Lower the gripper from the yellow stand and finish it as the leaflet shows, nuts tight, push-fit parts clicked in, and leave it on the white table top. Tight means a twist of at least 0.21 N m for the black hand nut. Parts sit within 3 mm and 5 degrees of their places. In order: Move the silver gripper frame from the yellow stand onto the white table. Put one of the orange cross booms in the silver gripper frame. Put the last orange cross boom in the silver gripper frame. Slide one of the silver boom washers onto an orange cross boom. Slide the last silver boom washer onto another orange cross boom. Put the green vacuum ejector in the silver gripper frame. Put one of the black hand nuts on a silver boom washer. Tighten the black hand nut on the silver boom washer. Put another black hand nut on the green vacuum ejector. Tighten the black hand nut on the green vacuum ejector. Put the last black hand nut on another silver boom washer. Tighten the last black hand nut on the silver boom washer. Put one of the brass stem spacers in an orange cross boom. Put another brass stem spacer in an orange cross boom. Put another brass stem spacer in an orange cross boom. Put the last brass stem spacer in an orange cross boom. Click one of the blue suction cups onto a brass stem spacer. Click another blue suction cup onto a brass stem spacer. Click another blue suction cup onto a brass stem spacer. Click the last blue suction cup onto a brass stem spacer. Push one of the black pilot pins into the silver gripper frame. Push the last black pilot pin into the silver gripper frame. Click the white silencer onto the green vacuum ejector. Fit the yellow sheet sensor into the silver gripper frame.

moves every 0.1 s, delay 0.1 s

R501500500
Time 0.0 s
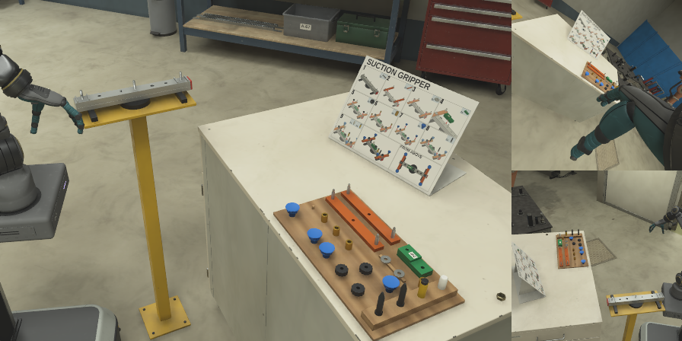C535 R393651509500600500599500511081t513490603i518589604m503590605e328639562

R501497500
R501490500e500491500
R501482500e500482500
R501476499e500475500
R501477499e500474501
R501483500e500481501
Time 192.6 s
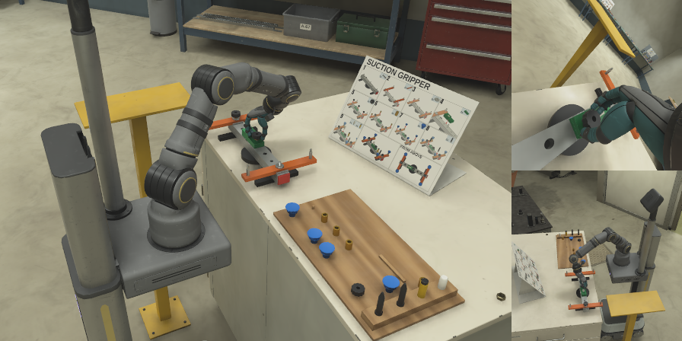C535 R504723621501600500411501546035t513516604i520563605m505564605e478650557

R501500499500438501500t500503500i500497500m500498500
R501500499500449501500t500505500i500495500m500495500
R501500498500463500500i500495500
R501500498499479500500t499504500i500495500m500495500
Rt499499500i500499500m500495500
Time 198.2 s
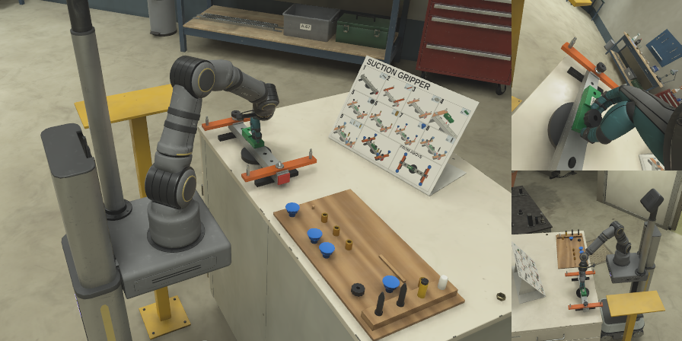C535 R504723621501600499467501594035t513515604i520563605m505563605e470640548

R502499499501429501500
R502499498500429501500
R502499498500430501500m500499500
R502500498500440500500t500505500i500495500m500495500
R501500499500454500500m500495500
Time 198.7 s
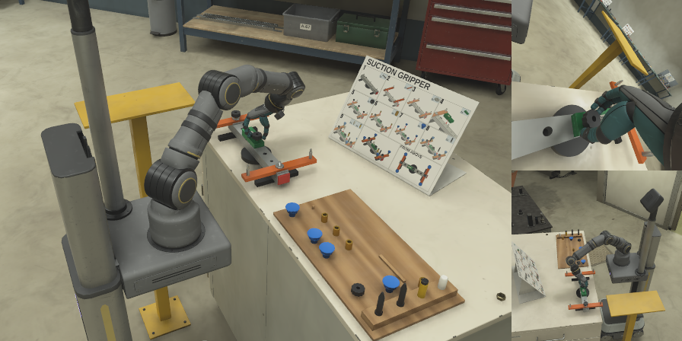C535 R504723621500600500402500518035t513515604i520563605m505562605e483658562

R501500499500472500500i500495500m500494500
Rt500499500i500495500m500494500
R501500498500495500500t500503499i500499499m500498499
Rt500510498i499496499m500496498
R501500499t501516496i499494498m500494497
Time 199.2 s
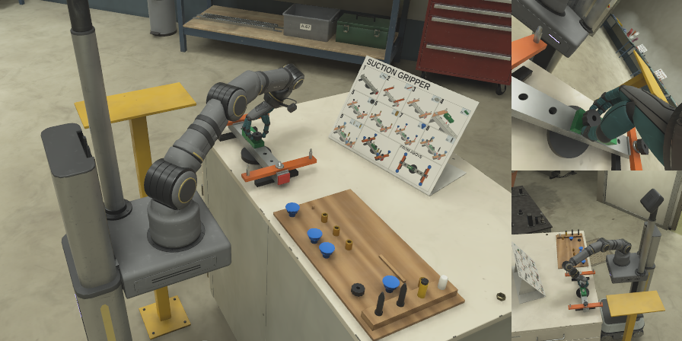C535 R504723621500600500401500485026t513519604i520558605m505557606e484664565

Rt501516496i499493498m500493497
R500499499500514500500i499492498m500492497e496489496
R500499499500535500500t501515496
R500499499500554500500
R501499499500563500500i499493499
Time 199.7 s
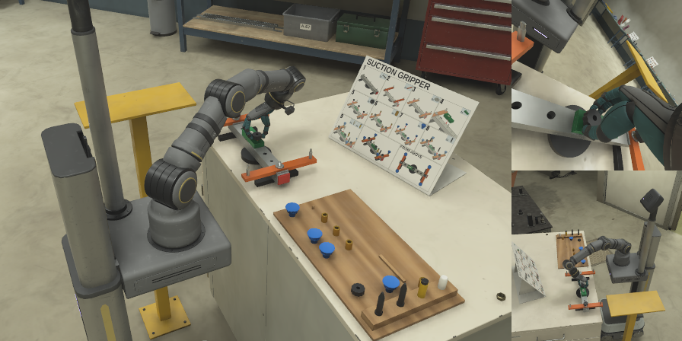C535 R504723621501600500401501517024t513520604i520557605m505557605e482657561

R501499499500565500500
R501499499501566500500e470459469
R500499499501566500500
R501499499501566500500
R501499499500565500500
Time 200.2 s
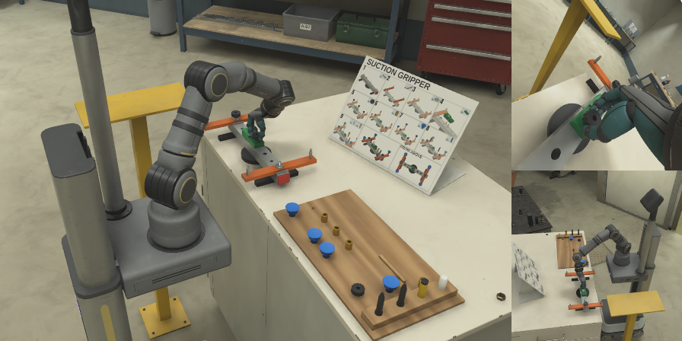C535 R504723621500600500460500592024t512520604i520557605m505557605e470640548

R501499499500565500500
R501500498500561500500
R501500499500554499500
R500500499500547499500
R500500499500545499500
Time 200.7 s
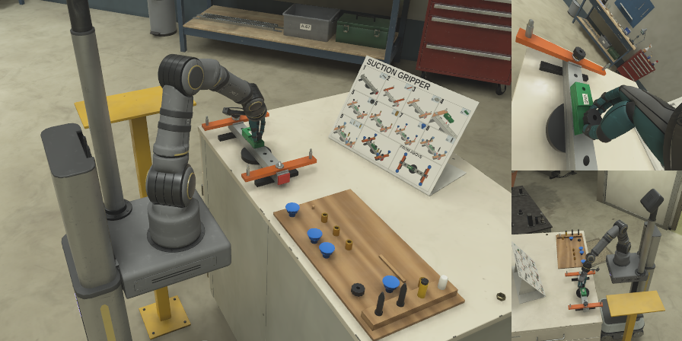C535 R504723621499600499545501589024t513521604i520558605m505558605e456634543

R501501499500547499500
R501500499499550499500
R501499500499555498500
R501498500499560498500
R501498500499564498500
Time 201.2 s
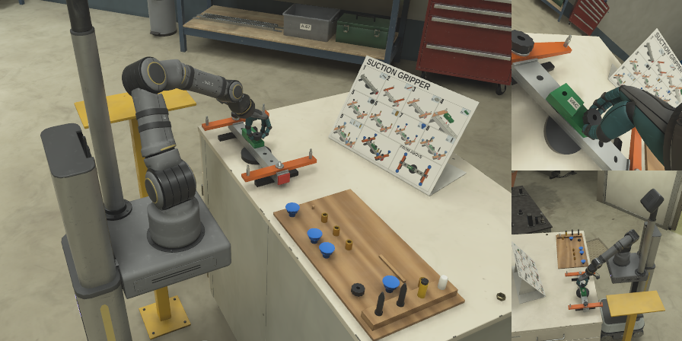C535 R504723621498600501595502533024t513521604i520558605m505558605e430647558

R501498500499565498500
R501499500499566499500e502559542
R501499499499566499500
R501499499499566500500t503515496
R501499499499566500500t502512497i499494498m500494498
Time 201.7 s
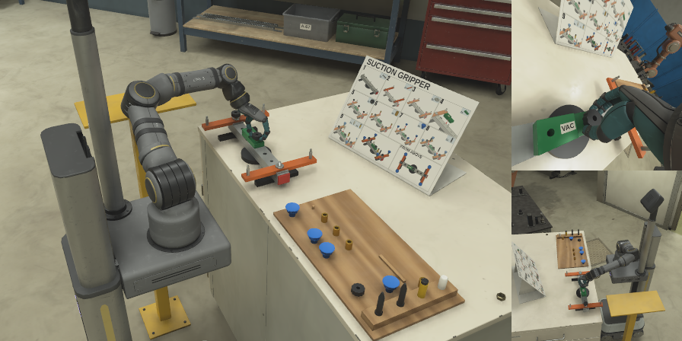C535 R504723621500600502580501439024t512521604i520557605m505558605e430671575

R501499499499566501500t501504499i500498499m500498499
R501499499498558501500t500499500i500501500m500501500
R501499498498521501500t500498500i500501500m500501500
R501499498499478501500t500498500i500502500m500501500e476496496
R499499499500447500500t501498500i500503500m500502500
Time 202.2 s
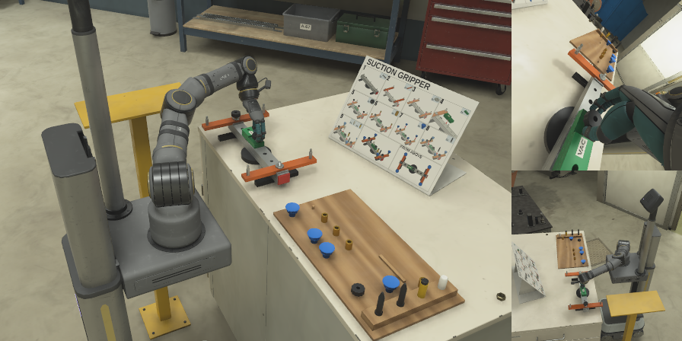C535 R504724621500600500537500407029t512518604i520559605m505560605e446677581

R499498499500435500500t500497500i500504500m500503500
R500498499499431499500t500498500
R501499498499430499500i500502500m500502500
R500500498499430499500t501499500
R500500498499430499500
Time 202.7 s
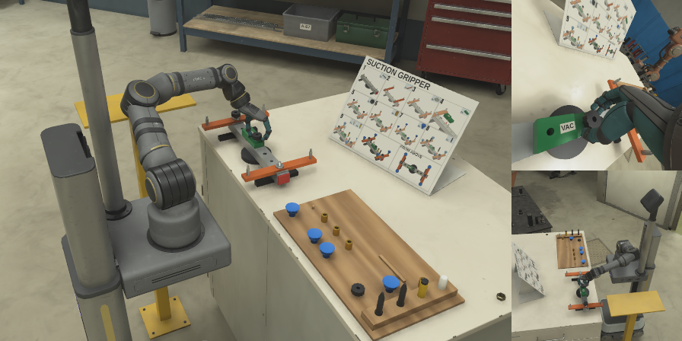C535 R504723621499600501598501479035t512516604i520563605m505563605e424662568

R500501499499430499500
R500501499500432499500
R500501499500438500500
R500499500501444500500e570458458
R500496501502449499500e564474464
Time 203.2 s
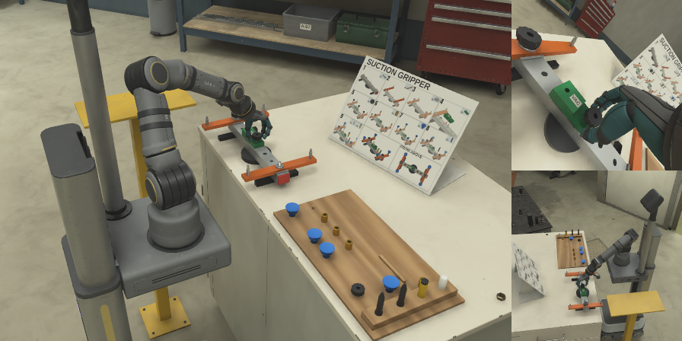C535 R504725620498600498573502568035t513515604i520563605m505563605e443638550

R501495501502451499500e554485472
R502494500502453499500
R502494501502451500500
R501495502502445500500
R501497502502437501500
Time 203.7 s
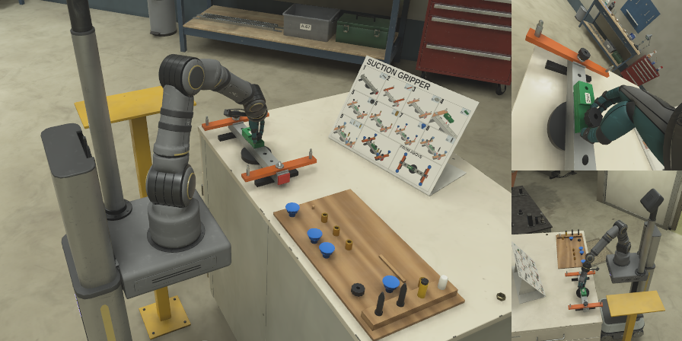C535 R504724620500600498510502600035t513515604i520563605m505563605e462635543

R501498501502432501500
R501498500501430501500
R501499499501430501500i500501500
R502499498500431501500
R502500498500431501500
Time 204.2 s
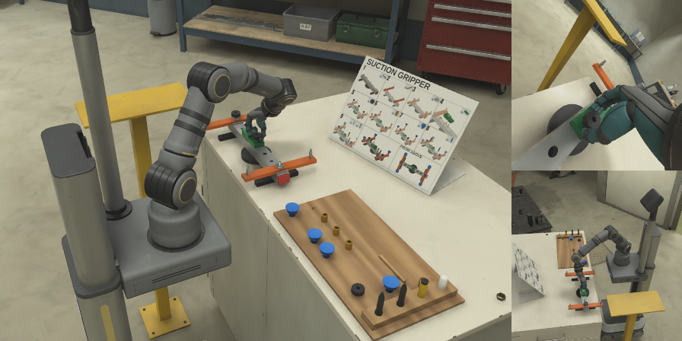C535 R504723621501600500420501560035t513515604i520563605m505563605e477647554

R502500498500435501500t500503500i500497500m500496500
R501500499500448501500t500505500i500495500m500495500
R501500499500463500500i500495500m500495500
R501500499500480500500t500504500i500495500m500495500
Rt500498500i500495500m500497500
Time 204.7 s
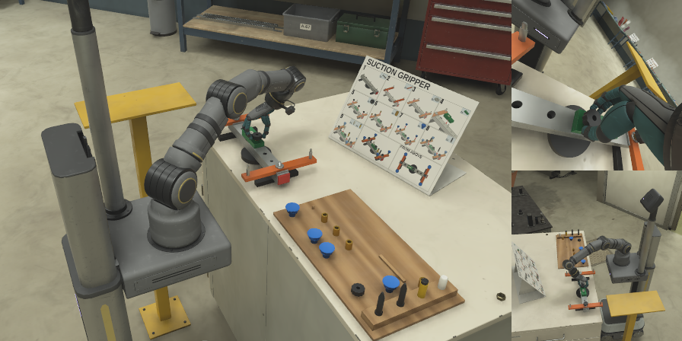C535 R504723621500600500400500493027t513519604i520558605m505558606e484663564

Rt499500500i500499500m500499499
Rt500507499i499497499m500496498
Rt501515497i499495498m500494498
R501500499500505500500t501517496i499493498m500493498
R501499499500523500500t501515496e493480490
R500499499500544500500t501515496i499492498m500491497
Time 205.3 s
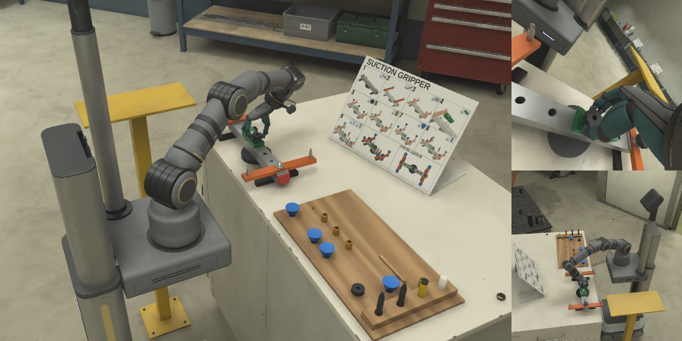C535 R504724621500600500400500499024t513521604i520557605m505557605e484661564

R500499499500558500500
R500499499500564500500
R501499499500565500500
R500499499501565500500
R501499499501565500500e465468472
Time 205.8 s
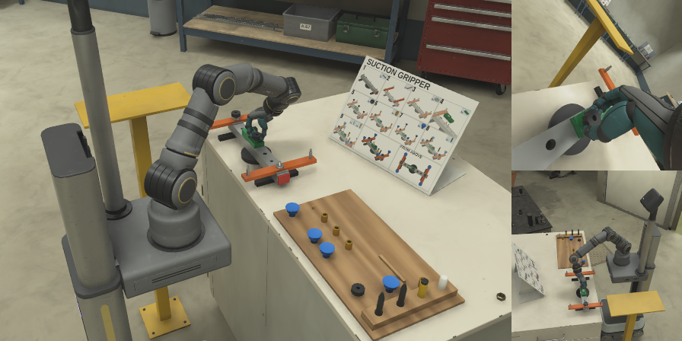C535 R504724621500600500438500579024t512520604i520557605m506557605e475643551

R501499498500564500500
R501499498500563500500
R501500498500561500500
R500500498500556499500t503516496
R500500499500550499500
